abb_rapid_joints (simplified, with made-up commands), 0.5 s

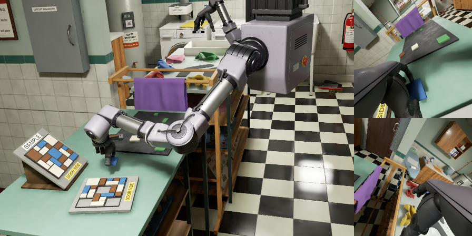R joints 65 23 87 23 -115 -2, 611 -426 402, 0 0 -100, 100 0 0, 96, tips 15 -12 123, 26 105 124, 5 106 125, -16 106 122, -40 102 103. L joints 12 52 86 81 -77 -54, 480 502 51, 1 1 -100, -65 76 0, 26, tips 15 -18 109, 23 -73 110, 5 -45 63, -12 -43 56, -28 -40 51. Torso joints 789. Base. Camera -565 1380 783, 57 -72 -39, -80 -59 -7
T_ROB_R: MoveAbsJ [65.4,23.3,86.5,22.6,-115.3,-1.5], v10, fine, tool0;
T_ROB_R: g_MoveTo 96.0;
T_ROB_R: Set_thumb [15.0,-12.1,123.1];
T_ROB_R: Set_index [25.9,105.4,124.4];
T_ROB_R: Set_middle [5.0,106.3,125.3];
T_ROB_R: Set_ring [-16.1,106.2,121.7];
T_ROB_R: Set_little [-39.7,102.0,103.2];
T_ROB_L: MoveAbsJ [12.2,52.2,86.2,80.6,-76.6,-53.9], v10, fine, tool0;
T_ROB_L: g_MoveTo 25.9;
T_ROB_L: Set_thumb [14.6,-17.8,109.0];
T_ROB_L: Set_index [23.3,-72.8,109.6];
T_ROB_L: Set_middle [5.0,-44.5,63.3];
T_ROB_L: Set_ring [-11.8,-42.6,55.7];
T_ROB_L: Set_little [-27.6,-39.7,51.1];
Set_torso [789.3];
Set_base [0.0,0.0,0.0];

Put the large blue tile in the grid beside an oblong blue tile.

T_ROB_R: MoveAbsJ [65.3,23.4,86.8,22.8,-115.3,-1.4], v300, fine, tool0;
T_ROB_R: Set_thumb [15.0,-12.0,123.1];
T_ROB_L: MoveAbsJ [12.2,52.2,86.3,80.4,-76.8,-53.8], v150, fine, tool0;
T_ROB_L: g_MoveTo 10.9;
T_ROB_L: Set_thumb [16.2,-24.8,107.4];
T_ROB_L: Set_index [22.3,-66.8,108.5];
T_ROB_L: Set_middle [5.0,-45.3,62.5];
T_ROB_L: Set_ring [-11.7,-43.4,55.8];
T_ROB_L: Set_little [-27.6,-40.5,51.1];
Set_base [33.9,-12.9,7.6];
